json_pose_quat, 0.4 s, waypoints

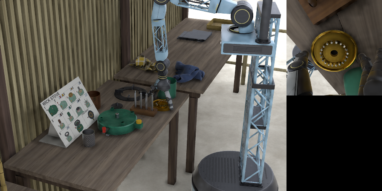R 537 0 31, -1 0 -100, 70 -71 -1, 152, tips 0 -93 175, 30 124 157, 0 91 178, -30 124 157. Base. Camera 246 2767 1420, 14 -89 -43, -99 -15 0
{"arm": {"position": [0.537, 0.000, 0.031], "rotation": [0.004, -0.925, -0.381, 0.006], "gripper": 0.152, "thumb": [0.000, -0.093, 0.175], "index": [0.030, 0.124, 0.157], "middle": [0.000, 0.091, 0.178], "ring": [-0.030, 0.124, 0.157]}, "base": [0.000, 0.000, 0.000]}

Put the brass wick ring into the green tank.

{"arm": {"position": [0.537, 0.000, 0.026], "rotation": [0.003, -0.925, -0.379, 0.006], "thumb": [0.000, -0.089, 0.175], "middle": [0.000, 0.087, 0.178], "ring": [-0.030, 0.124, 0.158]}, "base": [0.000, 0.000, 0.001]}
